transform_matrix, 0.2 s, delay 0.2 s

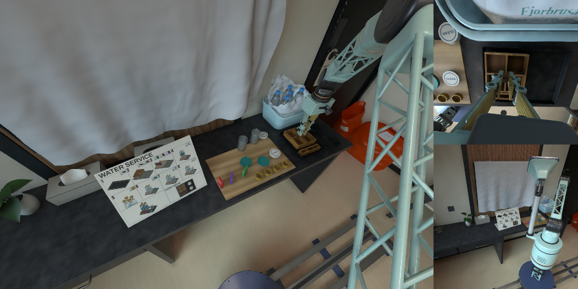R 941 116 85, 0 0 -100, 71 -71 0, 15. Base. Camera 49 245 820, 58 30 -76, 46 -89 0
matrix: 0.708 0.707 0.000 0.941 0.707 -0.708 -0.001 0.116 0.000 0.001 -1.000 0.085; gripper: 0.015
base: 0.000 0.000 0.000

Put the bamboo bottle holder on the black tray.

matrix: 0.708 0.706 0.000 0.942 0.706 -0.708 -0.001 0.117 -0.001 0.000 -1.000 0.073; gripper: 0.032
